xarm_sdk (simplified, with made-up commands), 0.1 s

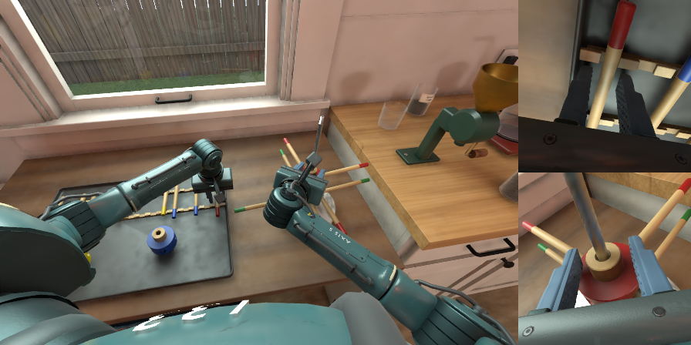R 569 60 173, 93 -12 -34, -13 -99 -1, 46. L 502 324 20, 12 8 -99, -50 86 0, 25. Base. Head 21 45. Camera 105 29 611, 66 25 -71, 36 -93 0
right.set_servo_cartesian([569.4, 60.4, 173.2, -178.3, -70.0, -8.9])
right.set_gripper_position(358)
left.set_servo_cartesian([502.3, 323.6, 20.4, 179.7, 8.3, -149.8])
left.set_gripper_position(191)
base.move(0.0, 0.0, 0.0)
head.move(20.9, 45.0)

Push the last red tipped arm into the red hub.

left.set_servo_cartesian([502.4, 323.6, 20.6, 179.7, 8.3, -149.3])
left.set_gripper_position(0)
base.move(-0.1, 0.0, 0.0)
head.move(20.7, 45.0)
